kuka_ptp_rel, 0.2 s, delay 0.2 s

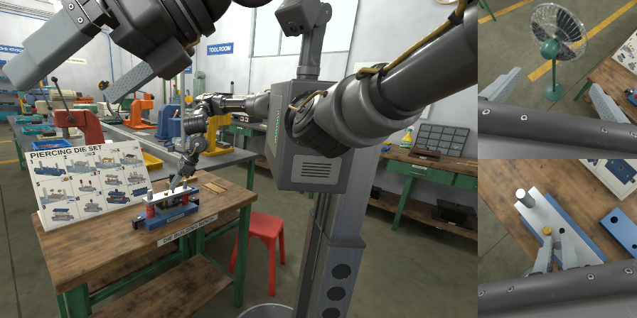R joints 87 32 -108 125 -64 -43 -22, 500 -163 136, 50 16 -85, 30 -95 -1, 13. L joints 28 116 14 140 -66 4 -39, 409 449 531, 80 4 -60, -6 -99 -15, 110. Torso joints 795. Base. Camera 237 702 536, -1 -96 -29, -100 -1 6

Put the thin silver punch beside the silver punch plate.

R: PTP_REL {A1 -0.65, A2 0.07, A3 -0.06, A4 -0.45, A5 0.63, A6 -0.44, A7 -0.87}
R: GRIP(0.5)
L: PTP_REL {A1 0.06, A2 -0.03, A3 -0.03, A4 0.00, A5 -0.03, A6 0.02, A7 -0.03}
